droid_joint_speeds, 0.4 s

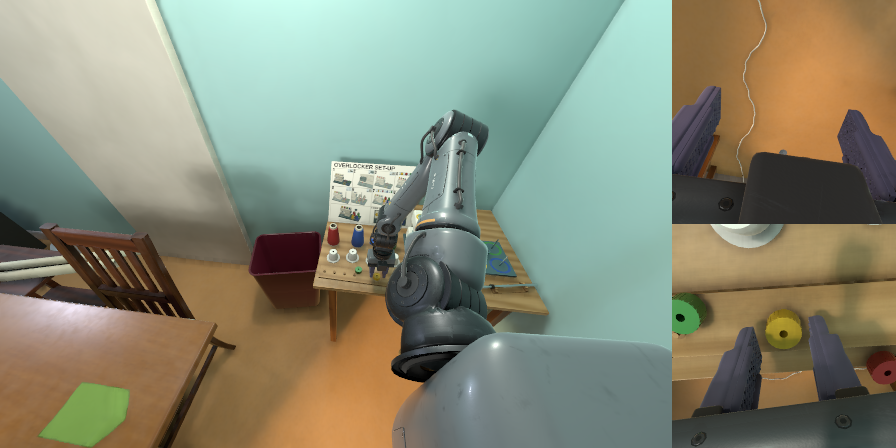R joints 39 118 -111 114 -20 -2 -12, 37 -596 45, 0 0 -100, -100 -3 0, 39. L joints 15 -9 -29 82 -1 -99 32, 463 -7 9, 0 0 -100, 0 -100 0, 94. Torso joints 411. Base. Head -86 44. Camera 166 -82 799, 5 -72 -69, -100 -7 0

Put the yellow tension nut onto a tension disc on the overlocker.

[0.01, -0.16, -0.11, -0.11, 0.11, -0.03, 0.02, 0.59, 0.00, 0.00, 0.00, 0.00, 0.00, 0.00, 0.00, 0.00, 0.000, 0.000, 0.000, 0.000, 0.00, 0.00]
